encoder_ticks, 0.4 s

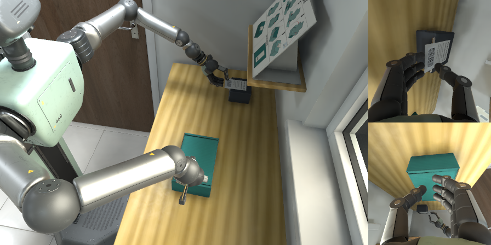R joints 111 30 -120 92 -44 26 -19, 601 -70 960, 4 42 -91, -100 3 -4, 12, tips 0 -16 145, 23 14 146, 0 14 146, -23 14 146. L joints 100 80 -123 89 -19 -6 -82, 649 569 899, 74 1 -67, 67 1 74, 20, tips 0 20 145, 23 -19 147, 0 -18 146, -23 -18 147. Torso joints 711. Base. Camera 655 -537 1810, -12 64 -76, 98 21 1
3310,2392,679,3094,1542,2339,1826,12,0,-16,145,23,14,146,0,14,146,-23,14,146,3182,2961,644,3057,1836,1985,1110,20,0,20,145,23,-19,147,0,-18,146,-23,-18,147,711,0,0,2048

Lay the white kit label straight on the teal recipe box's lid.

3310,2392,678,3094,1542,2340,1825,12,0,-16,145,23,14,147,0,13,146,-23,13,147,3082,2939,625,3028,2057,1972,1101,21,0,20,145,23,-18,147,0,-18,146,-23,-18,147,711,0,0,2048
